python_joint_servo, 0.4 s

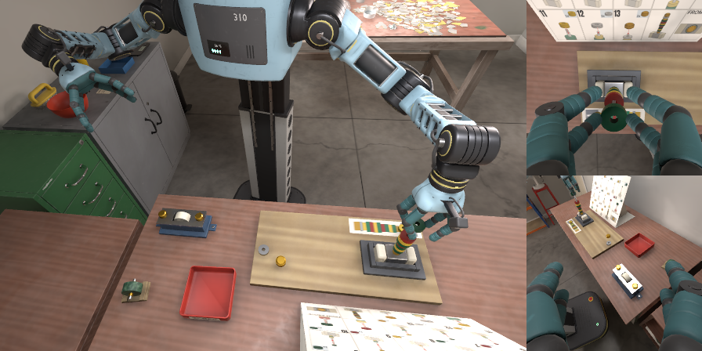R joints -15 61 30 126 -65 77 -129, 388 -235 384, 24 80 -55, 92 -37 -12, 112, tips 19 -66 131, 19 66 131, -19 66 131, -19 -66 131. L joints -6 55 27 97 -125 100 -87, 402 547 228, 17 4 -99, 23 -97 0, 27, tips 19 21 131, 19 -22 131, -19 -23 131, -19 22 131. Torso joints 817. Base. Camera 784 346 775, -59 -26 -76, -34 94 -6
right.servo_j([-0.262, 1.065, 0.519, 2.193, -1.127, 1.349, -2.246])
right.gripper.move(0.112)
right.move_thumb(0.019, -0.066, 0.131)
right.move_index(0.019, 0.066, 0.131)
right.move_middle(-0.019, 0.066, 0.131)
right.move_ring(-0.019, -0.066, 0.131)
left.servo_j([-0.104, 0.959, 0.467, 1.695, -2.181, 1.747, -1.511])
left.gripper.move(0.027)
left.move_thumb(0.019, 0.021, 0.131)
left.move_index(0.019, -0.022, 0.131)
left.move_middle(-0.019, -0.023, 0.131)
left.move_ring(-0.019, 0.022, 0.131)
torso.move(0.817)
base.move(0.000, 0.000, 0.000)

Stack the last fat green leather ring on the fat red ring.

left.servo_j([-0.128, 0.935, 0.447, 1.679, -2.203, 1.692, -1.521])
left.move_middle(-0.019, -0.016, 0.129)
left.move_ring(-0.019, 0.016, 0.129)
